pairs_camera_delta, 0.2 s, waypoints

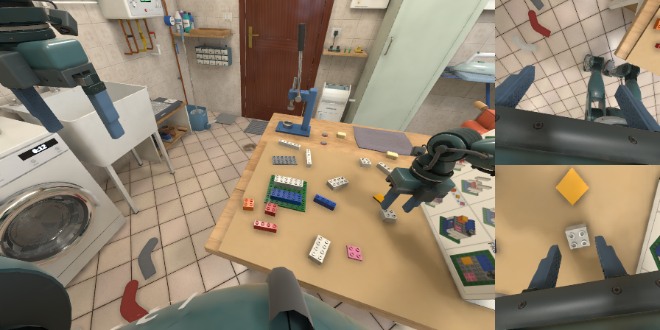R 414 114 506, 0 74 67, 99 11 -11, 47. L -275 -64 303, 0 75 66, 99 11 -12, 110. Base. Camera 489, 0 -75 -66

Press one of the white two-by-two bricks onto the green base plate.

R: position x=+0 y=+8 z=+7 rotation rx=-0.5 ry=+0.3 rz=-0.4 | L: position x=+0 y=+0 z=+0 | base forward=+0 left=+0 turn_left=+0.0
